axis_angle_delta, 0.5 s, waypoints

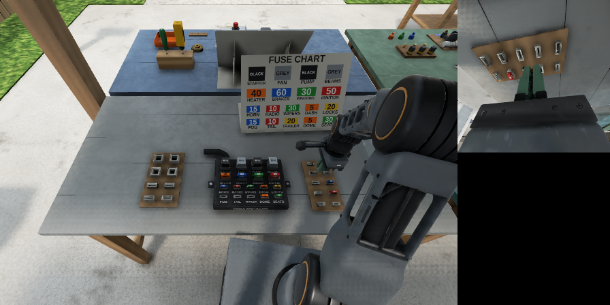R 451 -87 79, 1 -1 -100, 99 14 1, 4. Base. Head 8 54. Camera 13 176 703, 58 8 -81, 14 -99 0

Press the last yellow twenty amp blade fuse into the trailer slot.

position: -9.0 16.8 0.7; rotation: 0.97 0.26 0.01 0.4; gripper: 0.0
base: 0.0 0.0 0.0
head: -0.1 0.0
